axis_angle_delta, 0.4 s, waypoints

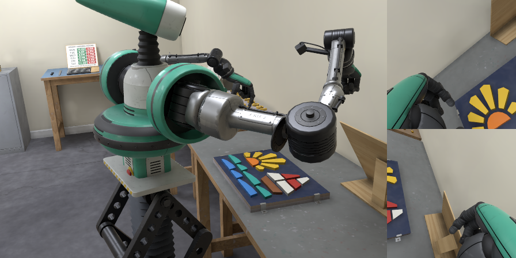R 476 -262 1220, 1 0 -100, 87 49 1, 27, tips 15 18 125, 15 76 126, 7 44 74, -10 40 66, -21 39 60. L 483 204 1119, 2 -2 -100, -95 32 -2, 22, tips 15 -21 124, 15 -72 126, 7 -43 74, -9 -41 66, -22 -39 59. Base. Camera -396 -1000 1522, 45 84 -32, 87 -49 -5

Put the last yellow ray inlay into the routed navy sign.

right position: 0.0 0.0 0.0; rotation: -0.25 0.50 -0.83 0.4; gripper: 2.7; thumb: 0.0 0.0 0.0; middle: 0.0 0.0 0.0; ring: 0.0 0.1 -0.1; little: 0.0 0.0 0.0
left position: -0.3 4.8 9.0; rotation: 0.05 0.06 -1.00 9.7; gripper: 2.2; thumb: 0.0 0.0 0.0; index: 0.0 0.1 0.0; middle: 0.0 0.0 0.0; ring: 0.0 0.0 0.0; little: 0.0 0.0 0.0
base: 0.0 0.0 0.0
